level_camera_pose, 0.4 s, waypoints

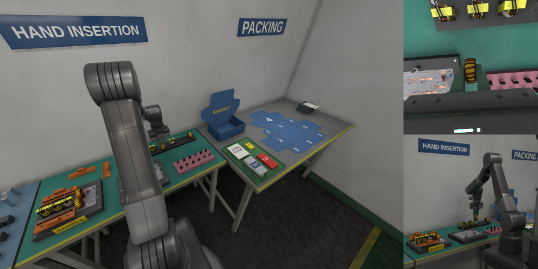R -236 580 625, 0 100 0, 86 0 52, 19. Base. Camera 701, 0 62 78, 100 0 0
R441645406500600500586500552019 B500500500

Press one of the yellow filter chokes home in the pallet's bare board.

R430648385500600500586500552000
